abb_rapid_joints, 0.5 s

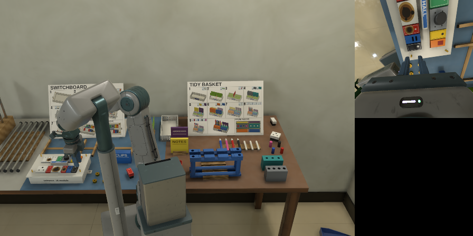R joints 8 15 59 114 -15 59 -10, 358 279 102, 0 0 -100, 92 -38 1, 22. Torso joints 319. Base. Camera -884 161 1064, 81 -24 -54, -30 -95 -2
MoveAbsJ [8.1,14.6,59.0,113.9,-14.9,59.5,-9.8], vmax, fine, tool0;
g_MoveTo 22.2;
Set_torso [319.0];
Set_base [0.0,0.0,0.0];

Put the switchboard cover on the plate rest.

MoveAbsJ [-8.3,31.9,52.1,92.7,-27.1,68.7,-4.9], vmax, fine, tool0;
